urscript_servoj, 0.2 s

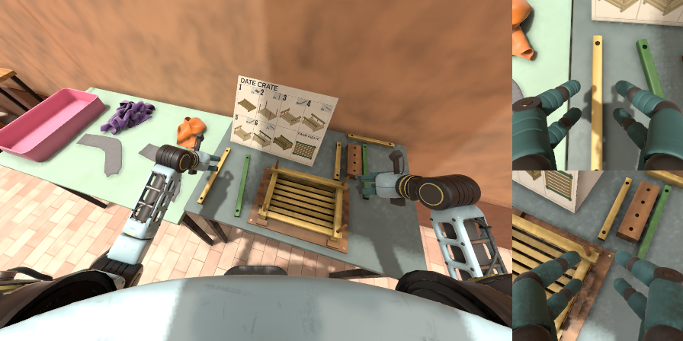R joints -30 34 26 135 44 -74 89, 401 -359 986, 57 9 -82, 15 -99 0, 37, tips 19 -27 131, 19 27 131, -19 27 131, -19 -27 131. L joints 6 18 -14 108 19 -72 91, 530 182 918, 55 -18 -81, -32 -95 0, 37, tips 19 27 131, 19 -27 131, -19 -28 131, -19 27 131. Torso joints 801. Base. Head 0 57. Camera 122 -1 1488, 54 0 -84, 0 -100 0
servoj([-0.5306, 0.5882, 0.4537, 2.3480, 0.7723, -1.2909, 1.5571]) # right
rq_move(169) # right
set_thumb([0.019, -0.027, 0.131]) # right
set_index([0.019, 0.027, 0.131]) # right
set_middle([-0.019, 0.027, 0.131]) # right
set_ring([-0.019, -0.027, 0.131]) # right
servoj([0.0995, 0.3091, -0.2524, 1.8787, 0.3249, -1.2628, 1.5890]) # left
rq_move(170) # left
set_thumb([0.019, 0.027, 0.131]) # left
set_index([0.019, -0.027, 0.131]) # left
set_middle([-0.019, -0.028, 0.131]) # left
set_ring([-0.019, 0.027, 0.131]) # left
set_torso([0.801])
set_base([0.000, 0.000, 0.0000])
set_head([-0.0010, 1.0012])

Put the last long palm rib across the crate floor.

servoj([-0.5296, 0.5888, 0.4532, 2.3470, 0.7724, -1.2910, 1.5573]) # right
set_index([0.019, 0.027, 0.132]) # right
servoj([0.1093, 0.2864, -0.2713, 1.7652, 0.3095, -1.1661, 1.5670]) # left
rq_move(169) # left
set_middle([-0.019, -0.027, 0.131]) # left
set_base([0.000, 0.000, -0.0002])
